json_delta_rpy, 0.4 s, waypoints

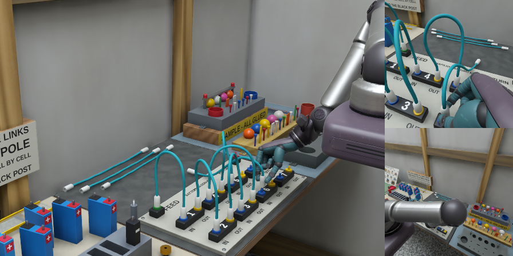R 345 -2 82, -1 53 -85, 100 4 1, 3, tips 16 34 125, 15 60 126, 7 45 65, -10 42 58, -21 41 52. Base. Camera -197 1218 714, 51 -79 -35, -83 -55 3

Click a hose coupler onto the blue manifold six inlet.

{"arm": {"position": {"x": 0.6, "y": 2.4, "z": 0.3}, "grip": 0.00, "thumb": {"thumb_x": -0.7, "thumb_y": 8.9, "thumb_z": -2.9}, "index": {"index_x": 1.8, "index_y": -9.9, "index_z": -2.8}, "middle": {"middle_x": -0.1, "middle_y": 0.1, "middle_z": -0.4}, "ring": {"ring_x": -0.1, "ring_y": 0.0, "ring_z": 0.0}, "little": {"little_x": 0.4, "little_y": 0.0, "little_z": 0.1}}, "base": {"forward": 0.1, "left": 0.0, "turn_left": 0.0}}
